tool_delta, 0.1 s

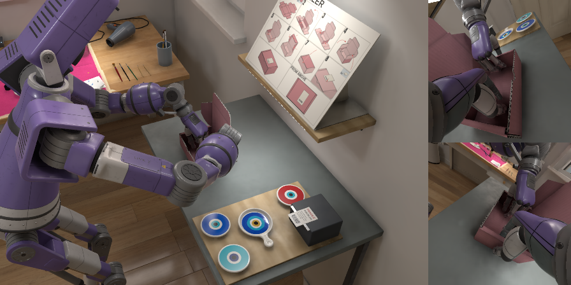R -13 1068 1073, -1 100 -9, -36 8 93, 4, tips 15 33 123, 19 50 124, 4 52 122, -12 53 120. L -71 1074 1182, 1 100 -1, -80 1 60, 4, tips 15 -33 124, 15 -61 125, 7 -43 75, -10 -40 66. Base. Camera 1891, 0 66 75, 100 0 0

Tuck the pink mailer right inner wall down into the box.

R499500514501500500496t502529488i501484492m501496499r500499500 L499504511499501500506t499506502i500502500m500500499r500500500 B500500500
